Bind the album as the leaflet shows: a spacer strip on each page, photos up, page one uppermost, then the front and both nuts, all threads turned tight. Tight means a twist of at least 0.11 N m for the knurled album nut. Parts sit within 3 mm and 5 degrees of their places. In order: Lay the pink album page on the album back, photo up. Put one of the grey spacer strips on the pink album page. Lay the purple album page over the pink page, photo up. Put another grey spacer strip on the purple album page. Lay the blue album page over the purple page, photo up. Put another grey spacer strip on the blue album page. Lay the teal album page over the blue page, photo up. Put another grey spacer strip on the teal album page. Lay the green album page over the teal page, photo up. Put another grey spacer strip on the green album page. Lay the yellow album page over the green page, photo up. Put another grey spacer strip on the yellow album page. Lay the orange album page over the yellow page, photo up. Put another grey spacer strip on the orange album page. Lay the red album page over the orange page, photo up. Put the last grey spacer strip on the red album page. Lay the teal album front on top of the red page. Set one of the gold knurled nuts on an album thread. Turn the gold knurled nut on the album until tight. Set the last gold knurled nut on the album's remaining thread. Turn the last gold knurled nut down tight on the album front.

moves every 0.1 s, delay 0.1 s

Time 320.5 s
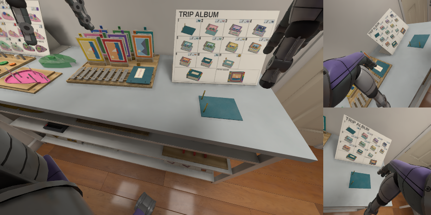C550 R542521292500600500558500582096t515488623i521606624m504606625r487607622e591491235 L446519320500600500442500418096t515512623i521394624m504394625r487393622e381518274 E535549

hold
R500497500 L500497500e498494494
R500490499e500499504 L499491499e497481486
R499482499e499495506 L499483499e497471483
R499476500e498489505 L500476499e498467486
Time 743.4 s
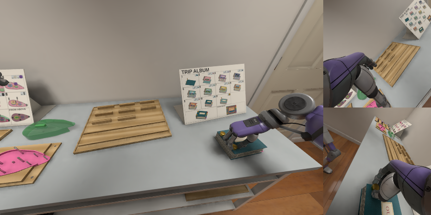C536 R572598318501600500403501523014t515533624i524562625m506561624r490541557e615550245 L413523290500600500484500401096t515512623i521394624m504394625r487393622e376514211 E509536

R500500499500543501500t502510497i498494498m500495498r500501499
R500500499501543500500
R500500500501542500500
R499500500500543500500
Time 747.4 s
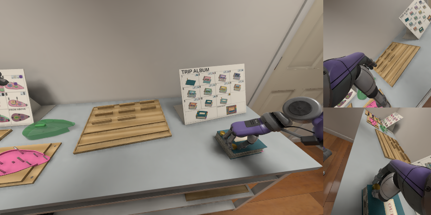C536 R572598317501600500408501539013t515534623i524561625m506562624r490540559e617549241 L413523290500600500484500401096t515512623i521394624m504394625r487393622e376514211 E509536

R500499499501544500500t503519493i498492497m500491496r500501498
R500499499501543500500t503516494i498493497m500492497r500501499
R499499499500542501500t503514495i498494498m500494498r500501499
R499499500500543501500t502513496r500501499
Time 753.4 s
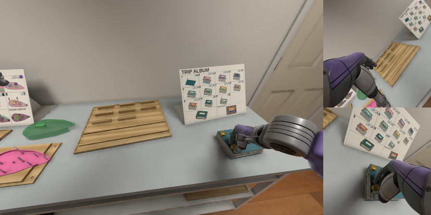C536 R572598317501600500517500599021t515529624i524565625m506565625r490543556e619548237 L413523290500600500484500401096t515512623i521394624m504394625r487393622e376514211 E509536

R501501500500456501500t500499500r500498504e505489488
R501500500500457501500i500501500m500501500r500497506
R501499501500457501500t500498500r500498506
R501499501500457501500r500500505
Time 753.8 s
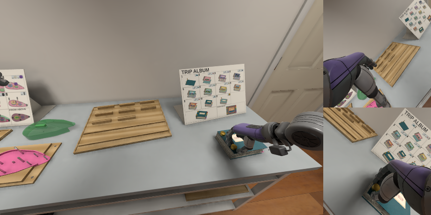C536 R572598317501600500455501589022t515528624i524565625m506566625r490541559e621544232 L413523290500600500484500401096t515512623i521394624m504394625r487393622e376514211 E509536

R500500501500458501500r500500504
R500500501500457500500r500500503
R500500501500456500500
R500500501500459500500t501503500i500496500m500496500e486503532
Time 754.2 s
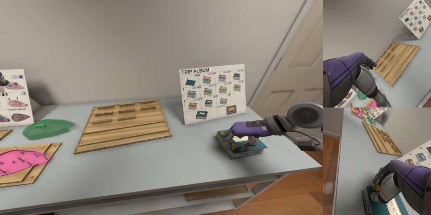C536 R572598318500600500410500544025t514527624i524566625m506567625r490540565e618547240 L413523290500600500484500401096t515512623i521394624m504394625r487393622e376514211 E509536

R499500500500464500500t501504500m500495500
R500500500500473499500i499496500m500495500
R500500500500486499500t500503500
Rm500498499
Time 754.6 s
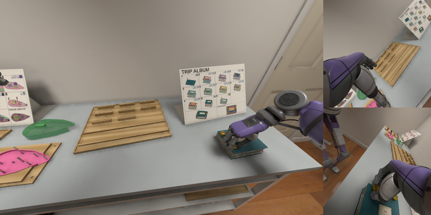C537 R572598318500600501400500493018t515530624i524562625m506563625r490540566e612548252 L413523290500600500484500401096t515512623i521394624m504394625r487393622e376514211 E509536

Rt501513496i499494498m500494497r500500498
Rt502522492i499489496m499489495r500500497
R500500500499504500500
R500500500499516500500i498489497m499489496r500500497
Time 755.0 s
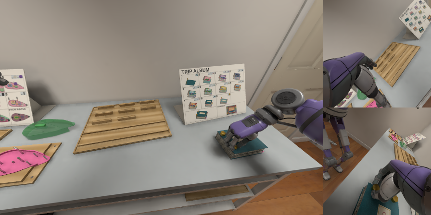C537 R572598318500600501401500490014t516532624i524561625m506562625r490540564e612548253 L413523290500600500484500401096t515512623i521394624m504394625r487393622e376514211 E509536

R500500500500528500500t501514496i498493498m500492497r500500497
R501500499501536500500
R501500499501541500500i499492497r500500497
R501500499500544500500
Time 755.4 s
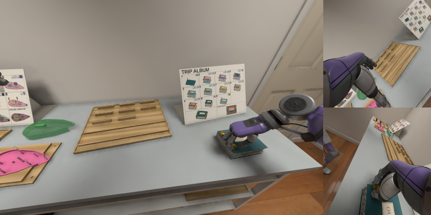C536 R572598318500600500403500526013t515533624i524561625m506561625r490540561e616548245 L413523290500600500484500401096t515512623i521394624m504394625r487393622e376514211 E509536

R500500499500542500500i499493498r500501497e510489475
R500500499500543500500t501512496i498495498m500493497
R500500499501543500500i498495499m500494498
R500500499501542500500t501510497r500501499
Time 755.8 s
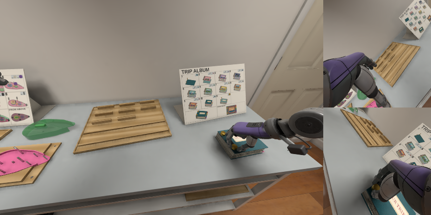C537 R572598317501600499439501579013t515532624i524560625m506561625r490541557e620544234 L413523290500600500484500401096t515512623i521394624m504394625r487393622e376514211 E509536

R499500499500543500500t501511497
R499500500500544500500t502510497r500501499
R499500500501544500500i499495498r500501499
R500500500501544500500t502509497m500494497e490511525
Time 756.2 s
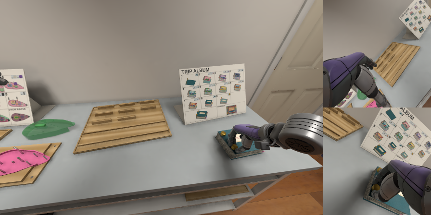C536 R572598317500600499498501600014t514532624i523561625m506561625r490542556e620546234 L413522290500600500484500401096t515512623i521394624m504394625r487393622e376514211 E509536

R500500500500541499500
R499500500500535499500t501510497
R499500500500528499500t501506499i500497499m500496499e487507525
Rt500501500i500499500m500499500
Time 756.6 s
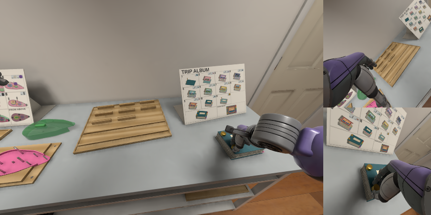C537 R572598317500600500554500584014t515532624i523561625m506561625r490543556e615551245 L413523290500600500484500401096t515512623i521394624m504394625r487393622e376514211 E509536

R500500500500499499500t500499500i500501500m500501500
R500500500500485500500t500499500i500502500m500501500
R500500500499473500500t501498500i500503500m500502500
R500500500500464500500t500498500i500503500m500503500
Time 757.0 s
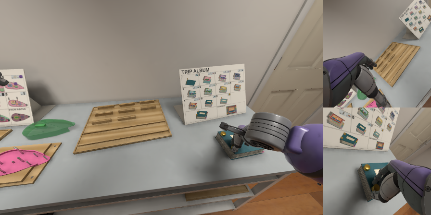C537 R572598317500600500556500583017t514530624i524562625m506563625r490543556e615550246 L413523290500600500484500401096t515512623i521394624m504394625r487393622e376514211 E509536

R501500500500459500500t500498500
R501500499500457500500i500502500m500503500r500499502
R501500500500456501500i500502500r500499505
R501500500500457501500t500499500r500499505
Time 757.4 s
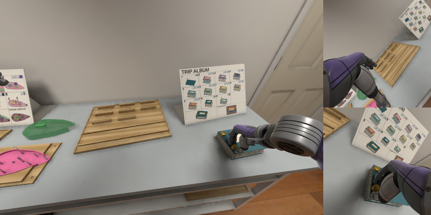C536 R572598317501600499501501600022t515528624i524565625m506566625r490543556e620546235 L413523290500600500484500401096t515512623i521394624m504394625r487393622e376514211 E509536

R501500501500457501500r500499505e502492497
R501500501500458501500r500499505
R501500501500458501500r500499504
R500500501500458501500r500499503
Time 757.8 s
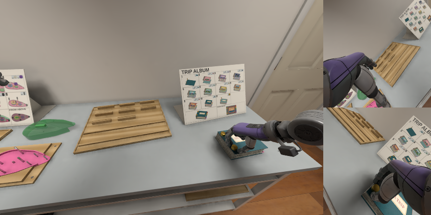C536 R572598317501600500441501581024t515527624i524566625m506567625r490541563e620544233 L413523290500600500484500401096t515512623i521394624m504394625r487393622e376514211 E509536

R500500501500456500500
R500500500500456500500
R500500500500459500500t500503501i500497501m500495500
R500500501500464500500t500504501i500496501e485502530
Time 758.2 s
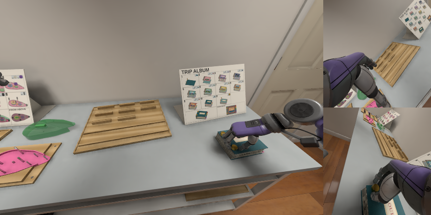C537 R572598317500600500404500529025t515527624i524566625m506567625r490540566e616547243 L413523290500600500484500401096t515512623i521394624m504394625r487393622e376514211 E509536

R500499501500472499500t500505500i500495500m500495500
R500500500499486499500t501507499i499496499m500497499
Rt500503500m500499500
hold
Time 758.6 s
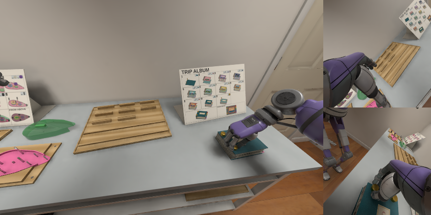C537 R572598318500600500401500490017t515531625i524563626m506561625r490540566e612548253 L413523290500600500484500401096t515512623i521394624m504394625r487393622e376514211 E509536

Rt500503499
Ri500497500
R500500500500504500500t500504499
R500500500500516500500i500496499
R500500500501528500500t501505499
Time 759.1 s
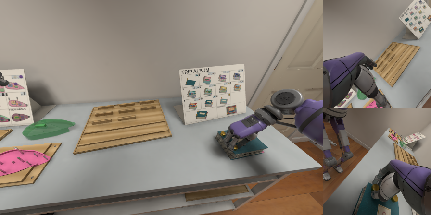C537 R572598318500600500400500492016t515531625i524562626m506561626r490540566e612548253 L413523290500600500484500401096t515512623i521394624m504394625r487393622e376514211 E509536

R500500499501536500500
R500500499500541500500i500497499
R500500499500542500500t502506499e513490470
R500500499501542500500
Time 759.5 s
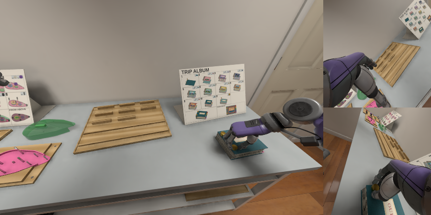C536 R572598318501600500409501542015t513531625i524561626m506561626r490540566e617547241 L413523290500600500484500401096t515512623i521394624m504394625r487393622e376514211 E509536

R499500499501542501500t503506498i499497499
R499500499500541501500t504506498i499496499m501499499
R499501499500541500500
R499500500500542500500m500498499
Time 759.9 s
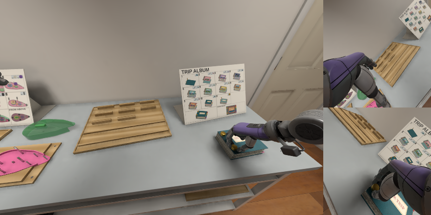C536 R572598317500600499451501587015t513532624i524562626m506562626r490540566e621543232 L413523290500600500484500401096t515512623i521394624m504394625r487393622e376514211 E509536

R500500500501543500500t504506499
R500500501501544499500i498496499e494507519
R500500501500543499500t504507499
R500500501500542499500t504507498i498495498
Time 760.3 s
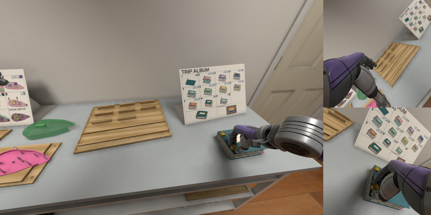C536 R572598317499600500512500599015t514532624i524562626m506561625r490540566e619546236 L413523290500600500484500401096t515512623i521394624m504394625r487393622e376514211 E509536

R500500501500537499500m500498500
R500500501500530499500t504503498i499499498m500502500
R500500501500516499500t503500499i499502499m500506500
R501499500499501499500t502500499i500502499m500507500
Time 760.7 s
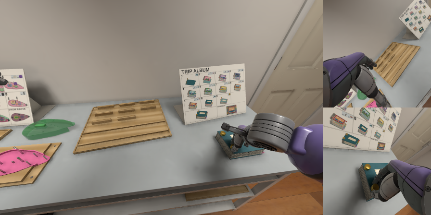C537 R571598317499600501561500579015t516531624i523562625m506561625r490540566e614550247 L413522290500600500484500401096t515512623i521394624m504394625r487393622e376514211 E509536

R501499500499486499500t501499499i500502499e507492490
R501500500500474499500t500499499i500502500m500501500
R501500500500465500500t499499500i501502501
R501500500500459500500t499498500i501504501
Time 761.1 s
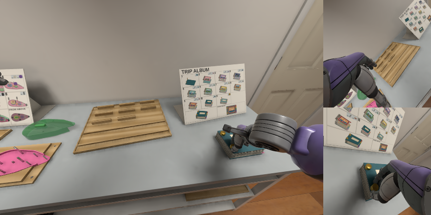C537 R572598317501600500547500588022t518530623i523565624m506567625r490540566e616548244 L413523290500600500484500401096t515512623i521394624m504394625r487393622e376514211 E509536

R501500500500457500500t498502500i500501500m500498499
R501500499500457501500t498497501i500501500m500500501
R501500500500456501500t499500500i500499500m500499500
R501500501500457500500t500505499i500497500m500497499r500501498e502492497
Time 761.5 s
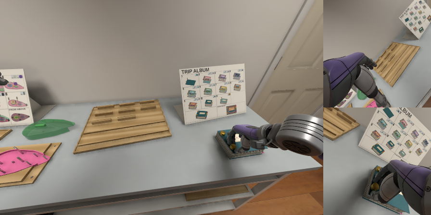C536 R572598317501600499487501599023t516529623i523568625m506566625r490540566e620544233 L413522290500600500484500401096t515512623i521394624m504394625r487393622e376514211 E509536

R501500501500458500500t500511497i499494499m500495498r500500497
R501500501500459501500t500509498r500500497
R500500501500458501500t499494502i500501501m500504501r500500502
R500500500500456501500t499491503
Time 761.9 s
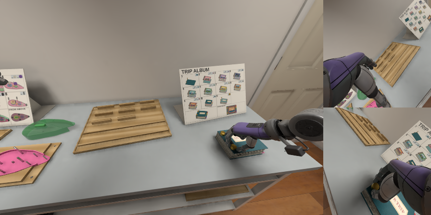C537 R572598317501600500431501573016t516534622i523566625m506563624r490540563e620543234 L413522290500600500484500401096t515512623i521394624m504394625r487393622e376514211 E509536

R500500500500457500500t499491502m500505502
R500500500500459500500t500501501i500496500m500497501
R500500501500463500500t500506500i500494500m500495500
R500500501500470499500m500494499e486500526
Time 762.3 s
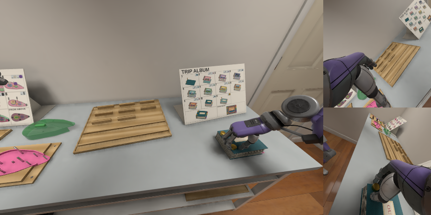C536 R572598317500600500401500517026t515526625i523566626m506567626r490541566e615547246 L413522290500600500484500401096t515512623i521394624m504394625r487393622e376514211 E509536

R500501500500484499500t500505498i500497498m500498498
Rt499502499i500497499m500497499
Ri500497499m500497500
Rt500505499i500496500m500498500
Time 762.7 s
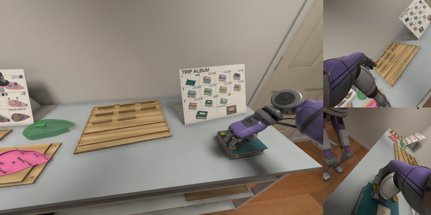C537 R572598318500600500401500490017t515532624i524563625m506563625r490541566e612547253 L413523290500600500484500401096t515512623i521394624m504394625r487393622e376514211 E509536

R500500500500502500500t501513496i499493498m500495498r500500498
R501500500500513500500t502520494i498490497m500492496r500500497
R501500500500526500500t502516495i498492497m500493497
R501500500500535500500t502514496r500500497
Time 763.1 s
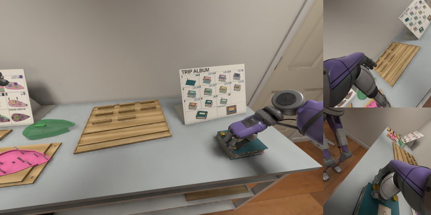C537 R572598318500600500400500498014t515533624i524562625m506562625r490541564e613547251 L413523290500600500484500401096t515512623i521394624m504394625r487393622e376514211 E509536

R500500500500541500500t502512497i499493498m499494498r500500497
R500500500500542500500t502510497i499494498m499495498e513490470
R500500499500542500500t502510497r500500497
R500500499501542500500t503508498i499495499m500497499
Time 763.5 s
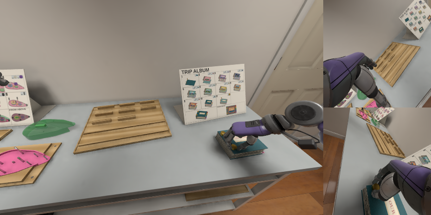C536 R572599318501600499415501553014t514533624i524562625m506562625r490541561e619545239 L413523290500600500484500401096t515512623i521394624m504394625r487393622e376514211 E509536

R500500499501542500500t503506498i499496499r500501497
R500500499500541501500
R500500500500542501500t503505499m501497499r500501499
R500500501501543500500
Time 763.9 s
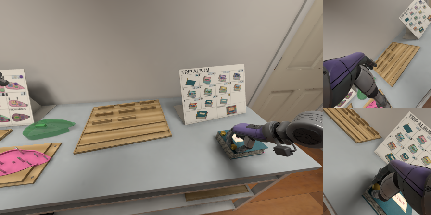C536 R572599317501600499462501592014t514533624i525561625m506563625r490541557e621543232 L413523290500600500484500401096t515512623i521394624m504394625r487393622e376514211 E509536

R500500501501543500500t502509498i498496499m500493497r500501500e494506518
R499500501500543500500t502508498i499497499m500494498
R499500501500542500500r500501499
R499500501500538499500t501505499i499498500m500496499
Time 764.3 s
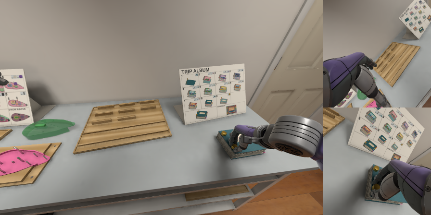C536 R572598317500600500524500597014t516533624i524561625m506563625r490542557e619545238 L413522290500600500484500401096t515512623i521394624m504394625r487393622e376514211 E509536

R499500500500531499500t501504499m500497499r499500500
R500500500500519500500t500501500i500499500m500499500r500500501
R500500500499504500500t500499500i500500499m500501500
R500500500499489499500i500501500e505494493
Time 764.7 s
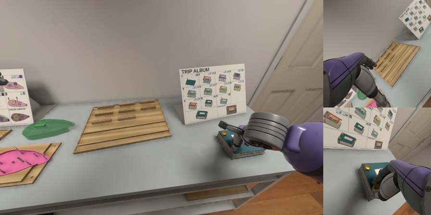C537 R572598317500600501564499577015t516533625i524561626m506564626r490543557e614550248 L413523290500600500484500401096t515512623i521394624m504394625r487393622e376514211 E509536

R500500500500478499500t500498500i500502500m500502500
R500500499500469500500t500498500i500503500m500502500
R500501499499464501500t500497500i500504500m500504500
R501500500499462501500t500497500m500502500r500499502
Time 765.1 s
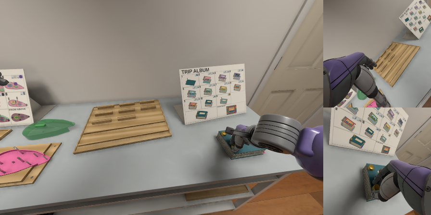C537 R572598317501600500540499592019t516530625i524563626m506566626r490543557e617547242 L413523290500600500484500401096t515512623i521394624m504394625r487393622e376514211 E509536

R501500500500462501500i500502500m500501500r500498503
R500501500500461501500
R500501500500461500500m500499500e504491490
R501501500500466500500i500501500
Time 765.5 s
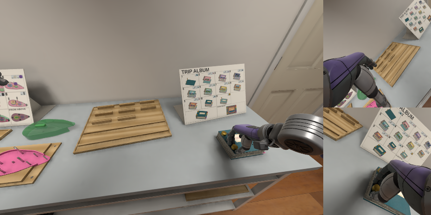C536 R572598317501600499483501599024t516528625i524566625m506568626r490541560e620544233 L413523290500600500484500401096t515512623i521394624m504394625r487393622e376514211 E509536

R501500500500473501500
R500500500500485501500
R500500501
R500500501500499500500t499499500r500500503
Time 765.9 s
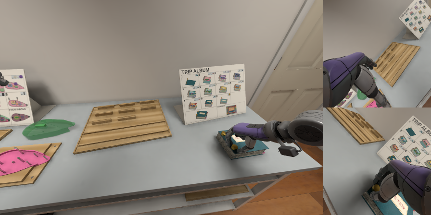C537 R572598317500600500447500585024t516528625i524567625m506567626r490541560e621542233 L413523290500600500484500401096t515512623i521394624m504394625r487393622e376514211 E509536

hold
Ri500499500
R501500500500498500500
R501500499500486500500
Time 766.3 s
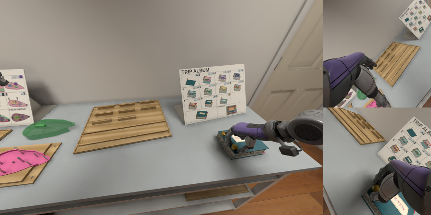C537 R572598318500600500446500584025t516527625i524567625m506567626r490541563e621542233 L413523290500600500484500401096t515512623i521394624m504394625r487393622e376514211 E509536

R502500499500473500500
R502500501500467500500
R502500501500465500500t500501500m500499500r500499503
R501500501500457500500t500506499i500497500m500497499r500499502
